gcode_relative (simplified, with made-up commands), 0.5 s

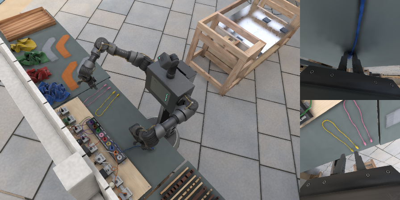R 464 -429 243, -33 6 -94, -17 -98 0, 27. L 355 225 16, -36 46 -81, -78 -62 0, 15. Base. Camera 923 640 1745, -41 -38 -83, -77 63 9

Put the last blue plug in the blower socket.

T2 G91 G1 X9.4 Y-7.3 Z25.9 A-0.3 B-0.5 C-1.0 S0.3
